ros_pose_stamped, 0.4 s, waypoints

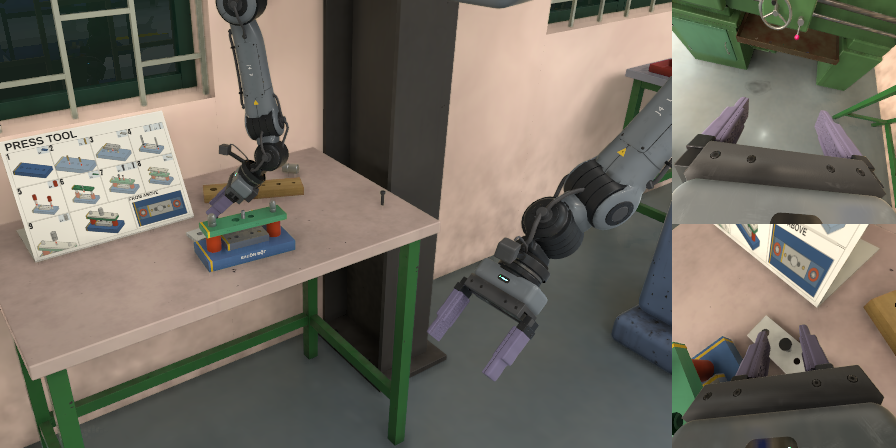R 281 -514 62, 49 -52 -70, -73 -68 0, 43. L 528 378 260, 73 -13 -67, -18 -98 0, 94. Base. Camera 1185 748 854, -64 -60 -48, -69 73 1
right_pose: {position: {x: 0.2811, y: -0.5137, z: 0.0625}, orientation: {x: 0.846, y: -0.366, z: 0.356, w: 0.154}}
right_gripper: {position: 0.0426}
left_pose: {position: {x: 0.5275, y: 0.3776, z: 0.2597}, orientation: {x: 0.910, y: -0.081, z: 0.404, w: 0.035}}
left_gripper: {position: 0.0940}
base: {forward: 0.0000, left: 0.0000, turn_left: 0.000}

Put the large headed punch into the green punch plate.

right_pose: {position: {x: 0.2813, y: -0.5137, z: 0.0628}, orientation: {x: 0.846, y: -0.366, z: 0.356, w: 0.153}}
right_gripper: {position: 0.0076}
left_pose: {position: {x: 0.5276, y: 0.3775, z: 0.2598}, orientation: {x: 0.910, y: -0.081, z: 0.404, w: 0.035}}
